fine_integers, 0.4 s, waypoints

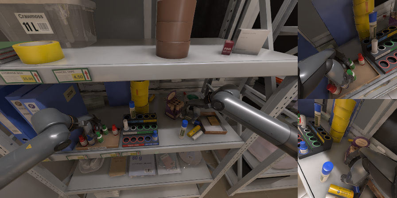R 586 -184 1104, -10 15 -98, 85 53 0, 35, tips 17 22 123, 26 73 125, 6 72 125, -13 40 66. L 477 276 1087, 3 -26 -97, -99 -10 0, 32, tips 17 -23 123, 26 -71 125, 6 -71 125, -13 -40 67. Base. Camera 138 4 1534, 81 4 -58, 5 -100 0
58556,-18425,110371,-14435,-26077,-1291,3458,1704,2154,12319,2589,7281,12461,560,7242,12490,-1310,4012,6639,47736,27618,108685,21939,-19768,2864,3183,1694,-2277,12324,2571,-7096,12464,560,-7124,12475,-1311,-4028,6677,0,0,0

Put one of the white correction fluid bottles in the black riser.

58545,-18383,110373,-14434,-26080,-1289,3458,1711,2215,12323,2561,7291,12458,560,7168,12485,-1336,4076,6575,47762,27651,107595,21937,-19764,2871,3136,1708,-2302,12330,2585,-7128,12459,560,-7090,12454,-1312,-4028,6711,-16,0,2
